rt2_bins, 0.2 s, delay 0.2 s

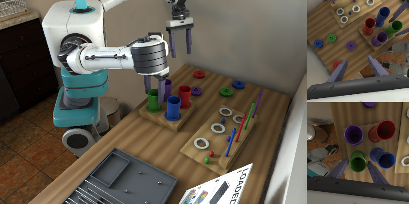R 335 -154 958, 0 0 -100, 52 -85 0, 77. L 508 54 1049, 8 -25 -97, -95 -31 0, 80. Base. Camera 194 -978 1578, 13 77 -62, 99 -16 1

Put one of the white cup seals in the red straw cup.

0 128 128 140 128 128 128 96 128 128 128 128 128 128 96 128 128 128
